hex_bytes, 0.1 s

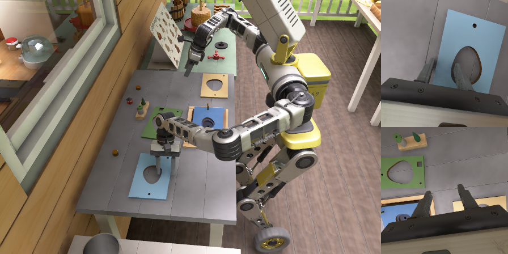R -29 787 1270, -38 93 1, 2 0 100, 58. L -111 936 775, -4 91 -41, -100 0 9, 45. Base. Camera 956, -1 67 74, 100 2 0

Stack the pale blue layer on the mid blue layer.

80080080080080080077E7FC802808800800800977800800800
